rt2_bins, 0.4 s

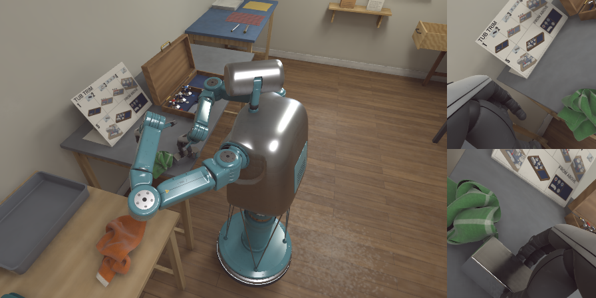R 421 38 857, 0 0 -100, 93 -37 0, 41, tips 15 18 124, 24 74 125, 6 74 125. L 459 240 1043, 0 0 -100, -98 21 0, 22, tips 15 -21 124, 15 -72 125, 6 -43 74. Base. Camera -188 819 1824, 33 -64 -69, -89 -46 1

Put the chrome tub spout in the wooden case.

0 129 125 144 128 128 129 187 129 134 125 128 123 127 128 123 127 128 128 128 128 128 128 198 128 128 128 128 128 128 128 128 128 128 128 128
